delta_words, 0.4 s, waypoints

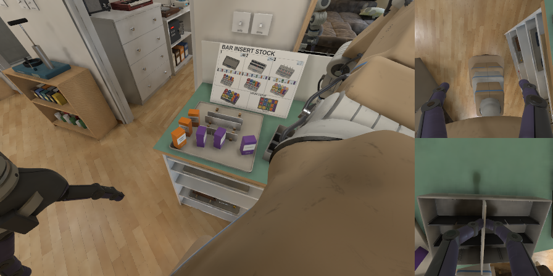R 407 487 443, 5 100 -7, 84 -8 -54, 0, tips 0 -6 145, 0 6 146. L -217 300 67, 0 100 0, 64 0 77, 126, tips 0 75 146, 0 -74 147. Base. Head -50 48. Camera 565, 0 75 67, 100 0 0

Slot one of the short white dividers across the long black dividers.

R down 5 tipaway 1 tipleft 1t500527482i500459468 L right 0 tipaway 0 B501499500
